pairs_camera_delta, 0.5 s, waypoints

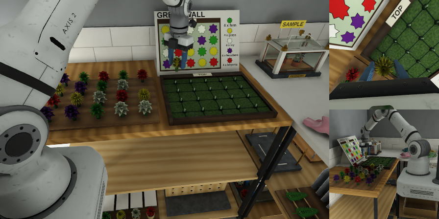R 52 -194 858, -1 78 62, 79 39 -48, 52. Base. Camera 499, 2 -78 -62

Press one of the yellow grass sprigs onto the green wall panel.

position x=-2 y=+30 z=+25 grip=-11 | base forward=+0 left=+0 turn_left=+0.0
